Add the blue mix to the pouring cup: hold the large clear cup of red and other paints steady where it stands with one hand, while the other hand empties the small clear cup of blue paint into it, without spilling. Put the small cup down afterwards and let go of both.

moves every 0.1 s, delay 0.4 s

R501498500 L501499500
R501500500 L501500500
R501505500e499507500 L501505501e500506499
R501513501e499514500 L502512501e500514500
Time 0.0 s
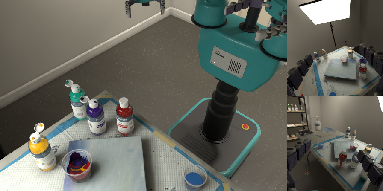C545 R500625483503515401401511499116e549537543 L558585398408514464463498593116e656539511

R502520501e499522500 L502520501e500521499
R502526501e495527500 L502526500e499524497
R502529500e494529500 L501529500e498525496
R501529500e493529500 L501529500e499525496
R501527500e496527500 L501527500e499525498
R501525501e498526500 L502525501e500525499
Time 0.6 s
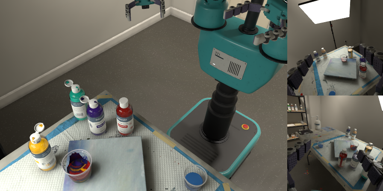C545 R500629483503515401401511499116e548541543 L558589398408514464463498593116e656542511

R501522501e501525500 L502523501e500525500
R501522501e502525500 L502523501e500526500
R501524500e501526500 L501524500e500526499
R501525500e500526500 L501524500e500526499
R501524500e499526500 L501524500e500525499
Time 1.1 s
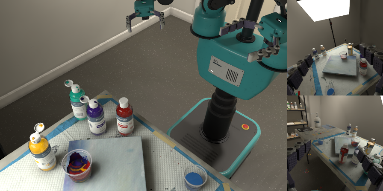C545 R500640483503515401401511499116e546553543 L558601398408514464463498593116e655553509

R501524500e500526500 L501524501e500525499
R502523500e501525500 L502524501e500526500
R501522500e503525500 L502522501e501526501
R501518501e509522499 L501518500e501527503
R501511501e509516500 L501511500e501520503
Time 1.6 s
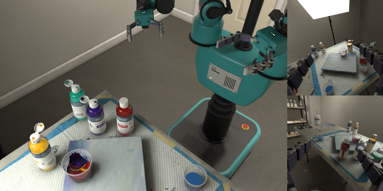C545 R500653483503515401401511499116e546564543 L558613398408514464463498593116e655564510

hold
hold
hold
hold
hold
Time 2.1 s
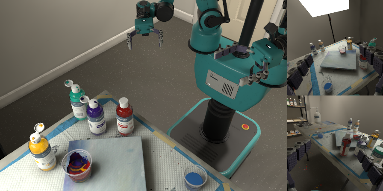C545 R500662483503515401401511499116e549574543 L558622398408514464463498593116e656576511

hold
R498499495501500500500 L502502499
R495500489502500501500 L502505498500500499500
R488501477504499501500 L501511495501500498500
R482501467506499502500 L501517492501501497500
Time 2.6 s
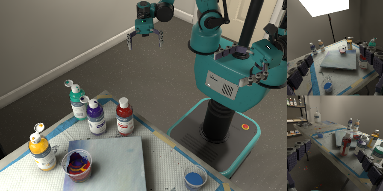C545 R500662483503515401401511499116e549574543 L558623398408514464463498593116e656576511

R476500457509499502500 L501525488501501495500
R472499450510499502500 L502530485502502494500
R470498446510499502500 L502535483502502493500
R469498444510499502500 L503538482503502493497
R469498444510499502500 L502541481502502492500
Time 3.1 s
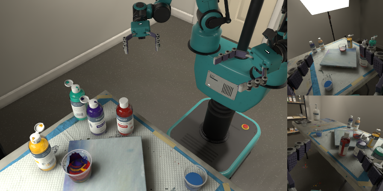C545 R495663475504521402401510498116e550574541 L558627396408516464463499593116e654575508

R469497444510500503500 L502541481503502492495
R469498444509500503500 L502541481503501491500
R469498444509500503500 L502540481503501491500
R468500444508499502500 L502541481502502491500
R468502444508499502500 L502541481502502492500
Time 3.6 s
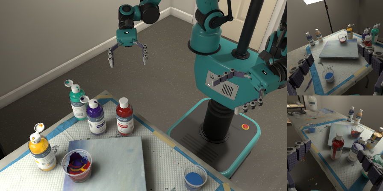C545 R482663452506536407400508497116e550574534 L558644388409526467466499594111e646570490

R469505444508500502500 L502541481502502492500
R469507444508500503500 L502540481503502492497
R470510445507500503500 L502540481503502491500
R470513446507500503500 L502540481503502491500
R471518446507500502500 L501541481502502491500
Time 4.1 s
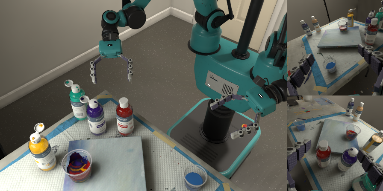C545 R468664427506548413400505496116e543579524 L559662380412537471469500595111e639570468

R472521447506500502500 L501540482502502492500
R473525448506500502500 L502538483502501492500
R474528450505500502500 L502535484502501493500
R477528455505500502500 L502530486502501494500
R481527463504500502500 L501524488502501495497
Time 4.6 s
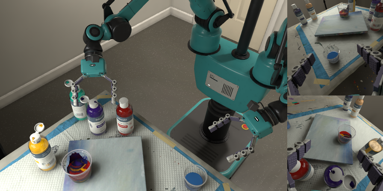C545 R455670403506558419400503495116e532589511 L559681371416549475471500596108e633576449

R486521473 L501516492501501496500
R491515483501500501500 L501510496
R495507492 L501504499
L501501500500500499500
R500499500
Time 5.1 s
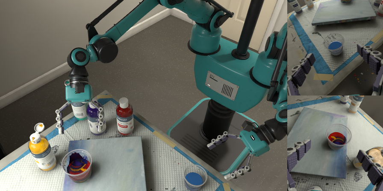C545 R444682383505564424400501494116e521608496 L559695364420556478473500596108e628583435

hold
hold
hold
hold
hold
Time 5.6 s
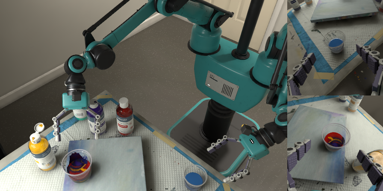C545 R442685380505565424400500494116e519614493 L559697363421558478474500596105e628585433

L500498501
R500497502 L500497501
R500496502
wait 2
L501498501
hold
L500498501
R501501499 L498500500
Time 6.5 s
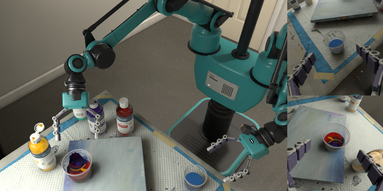C545 R442684380505565424400500494116e519614493 L559697363422558478474500596105e628584433

R501504496 L495503500
R501510490 L489509498
R502516485 L484514496
R502522480 L478519494
R502526476 L474523493500500500493
R502526475 L473523494
R503524477500500500495 L475522494500500500487
R502519482 L480517496
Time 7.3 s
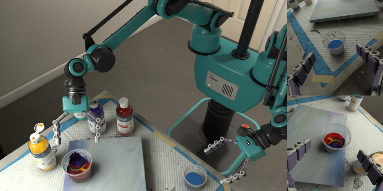C545 R443687378505565424400500494116e518617491 L557699363422558478474500596105e625587431

R502514487 L485513497
R501509491 L490508498
R501506495 L494504499
L497501499
hold
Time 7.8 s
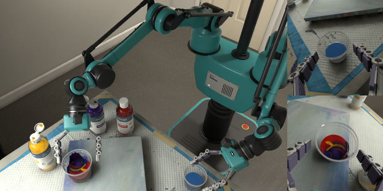C545 R443699367505565424400501494111e516630485 L545710360421558478474500596092e617595423

hold
R500498501500500501470 L500498501500500500474
hold
hold
R501498501
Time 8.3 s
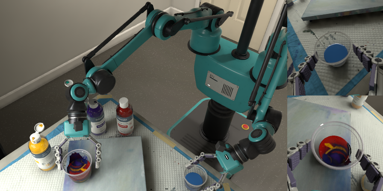C545 R443702364505565424400500494111e516634483 L542713359422558478474500596092e615598421

hold
hold
hold
hold
L500495501
